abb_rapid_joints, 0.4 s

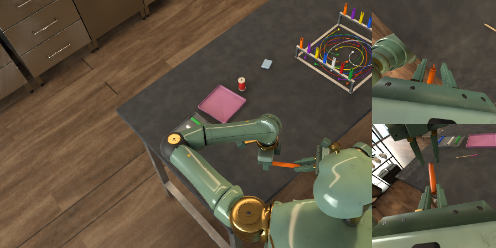R joints 62 22 -75 112 -123 49 -25, 378 125 104, -1 87 -50, 100 1 0, 14. L joints 103 59 -99 130 121 -102 13, 376 232 112, 0 0 -100, 100 0 0, 36. Torso joints 316. Camera -343 149 1399, 53 26 -81, 23 -96 -16
T_ROB_R: MoveAbsJ [61.8,22.4,-74.8,112.4,-123.4,49.4,-25.0], vmax, fine, tool0;
T_ROB_R: g_MoveTo 14.0;
T_ROB_L: MoveAbsJ [103.0,58.9,-98.8,130.1,121.1,-102.4,13.1], vmax, fine, tool0;
T_ROB_L: g_MoveTo 35.7;
Set_torso [316.0];

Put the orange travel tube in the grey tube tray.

T_ROB_R: MoveAbsJ [61.8,22.4,-74.9,112.4,-123.5,49.4,-25.0], vmax, fine, tool0;
T_ROB_R: g_MoveTo 0.0;
T_ROB_L: MoveAbsJ [102.8,54.7,-99.0,129.7,120.6,-101.6,16.5], vmax, fine, tool0;
